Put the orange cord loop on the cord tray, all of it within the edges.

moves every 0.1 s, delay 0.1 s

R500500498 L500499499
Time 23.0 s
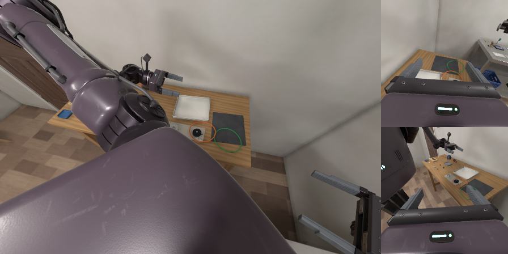C557 R565584258428530563567504574110e586577144 L488598371597523488490491401110e419523328

L501500498500499501500
L502503497499497503500
R499499499 L504507497497494506500
L506510496496491508495
L507513495496490510500
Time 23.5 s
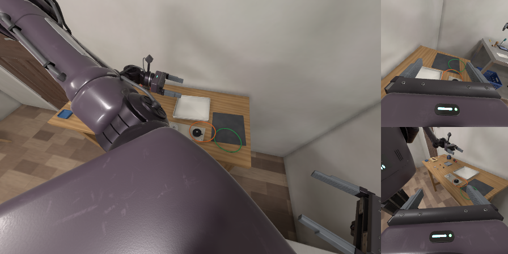C557 R565584258428530563567504574110e586577144 L491602370595532497502486401105e421517327

L508515494495489511490
L508516494494488511500
L507516494494488512490
L507515494495488512500
L507516493495488512491
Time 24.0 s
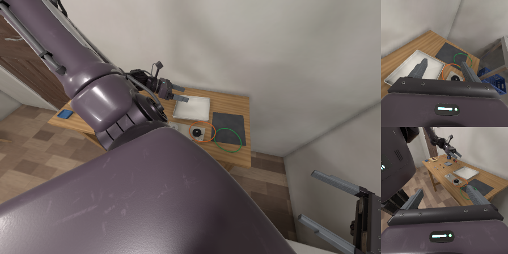C557 R565584258428530563567504574110e586577144 L495612368584552513528479406078e428507326

L506516493494488512500
L505516493494488512490
L505516492495488512500
L505516492495488512490
L505516492494488512500
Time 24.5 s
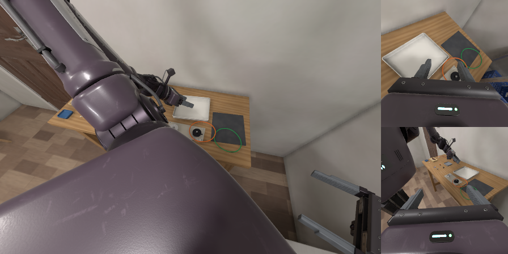C557 R565584258428530563567504574110e586577144 L499621364566571524553479418056e433502325

L503516492494488512490
L503515491494488512500
L502516490494488512490
L502516490495488512500
L501516490495488512496
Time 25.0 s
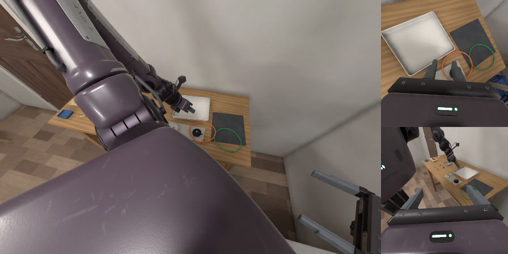C557 R565584258428530563567504574110e586577144 L500629360544585528573485433036e437502329

L500516489494488512500
L498516489494488511500
L497514490495488511500
L496512490496489510500
L496509491496492508500
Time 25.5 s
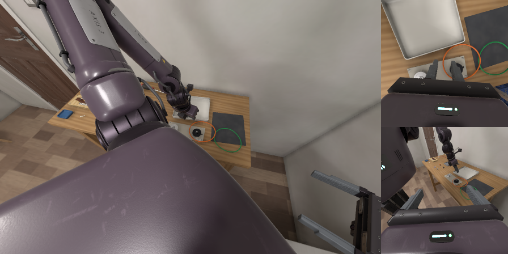C557 R565584258428530563567504574110e585577144 L499638355519594527588496452032e442510339

L496507493497494506500
L497504496
L498501498500499501500
hold
hold
hold
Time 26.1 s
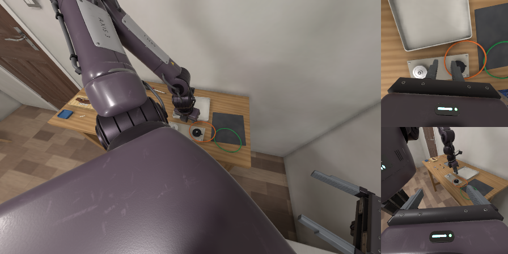C557 R565584258428530563567504574110e585577144 L498640353512596525590500457032e443514342

hold
L499499499
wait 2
L500505499500500500490
L501512500
L502519502
L502523503
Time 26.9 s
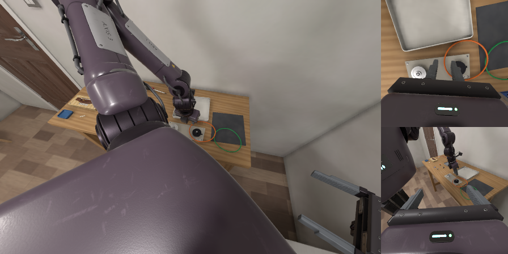C557 R565584258428530563567504574110e585577144 L499646354512596525590500457022e443520346

L501523502
L500519501500499501500
L500514501
L500510500500500500500
L500505499
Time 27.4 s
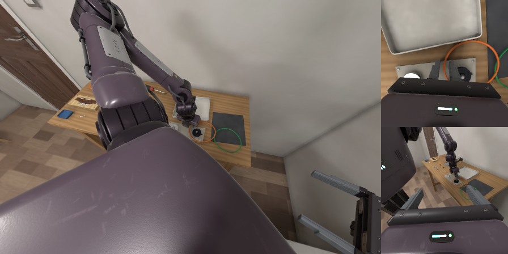C557 R565584258428530563567504574110e585577144 L500655354511596525591500458022e441532349

hold
hold
L499499500500500500478
hold
hold
hold
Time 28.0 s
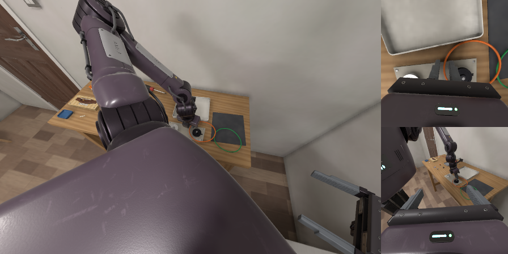C557 R565584258428530563567504574110e585577144 L500655355511596525591500458022e441533350

hold
hold
hold
hold
L500492499
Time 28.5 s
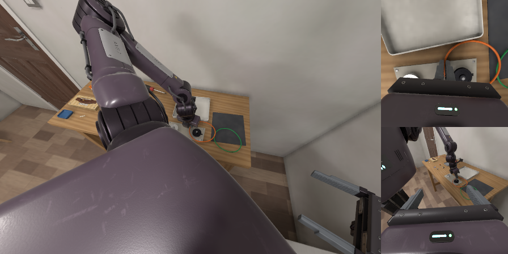C557 R565584258428530563567504574110e585577144 L500655355511596525591500458004e441532350

L502484498e506483498
L504475497e506477495
L507469495
L515464493
L521463490
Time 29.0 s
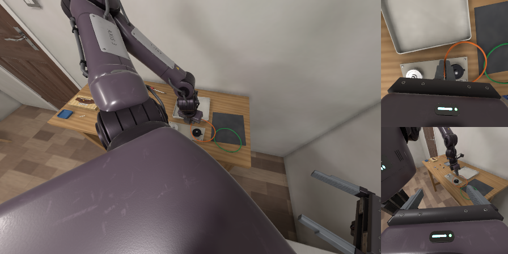C557 R565583258428530563567504574110e585577144 L504641353511596525591500458004e443521347

L527465488e506500504
L531469486e518499508
R500500499 L535474484500500500500e535488508
L538478483e546478504
L540479482
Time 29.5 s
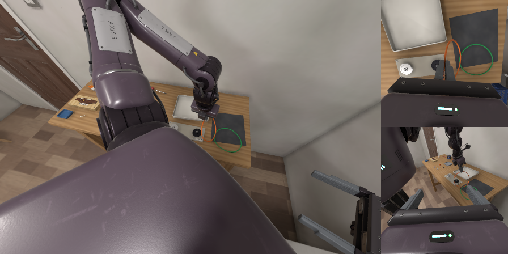C557 R565584258428530563567504574110e585577144 L524624344511596525591501458004e457516348

L538478483
L527475487
L516474492
L508477496
L503483499
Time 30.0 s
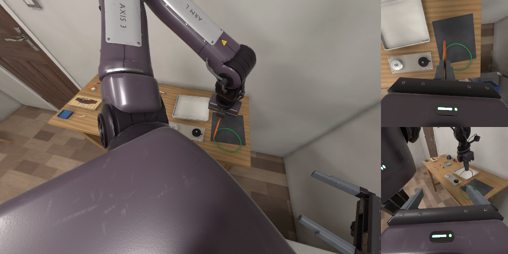C557 R565583258428530563567504574110e585577144 L534613339511596525591500458004e468507344

L500491500
hold
hold
hold
hold
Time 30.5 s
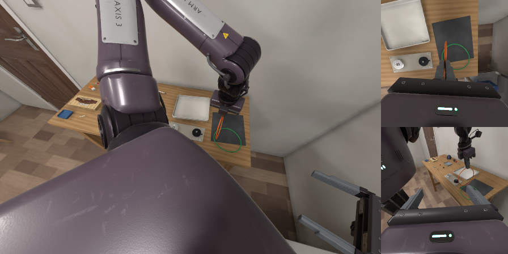C557 R565584258428530563567504574110e585577144 L535611339511596525591500458004e467506344

hold
hold
hold
hold
hold
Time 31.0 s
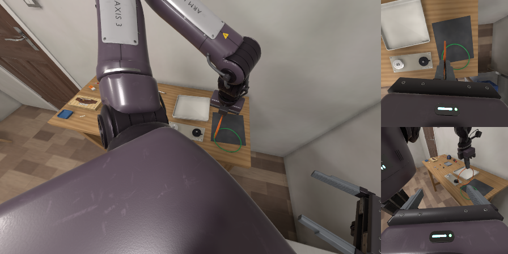C557 R565584258428530563567504574110e585577144 L535611339511596525591500457004e467506344

L499499507
L498499515500499500500
L497500524
L496500532501498499500
L494499539501497499500
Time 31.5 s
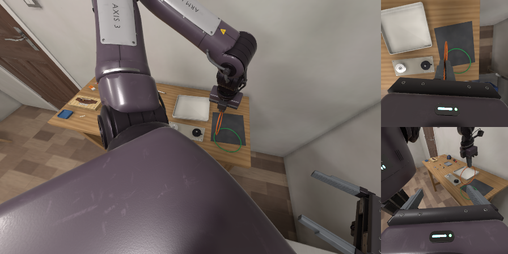C557 R565584258428530563567504574110e585577144 L534611349511596525591500459004e462509345

L493499545501497500500
L490499548502497500500
L488499549502497500500
L485500548501497500500
L481502546501497500500
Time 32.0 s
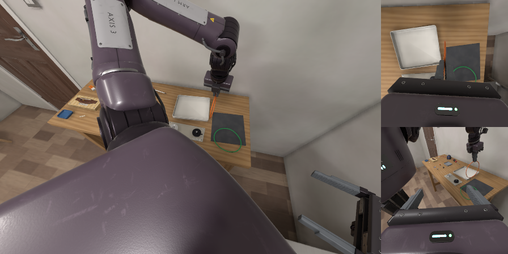C557 R565584258428530563567504574110e585577144 L529611375510596527593500464004e455514347

L476508541502496499500
L471515536502496499500
L464521527502497500500
L461524519501497500500
L460526512501497500500
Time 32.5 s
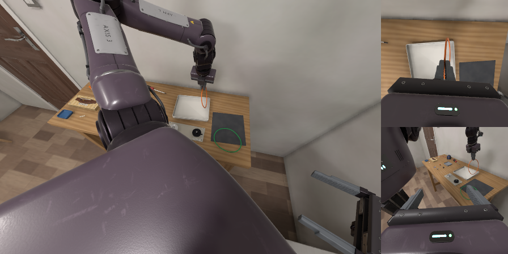C557 R565583258428530563567504574110e585577143 L511622394509595529596500471004e444523347

L460528509501497500500
L462532508
L465535507
L471537506
L477538504
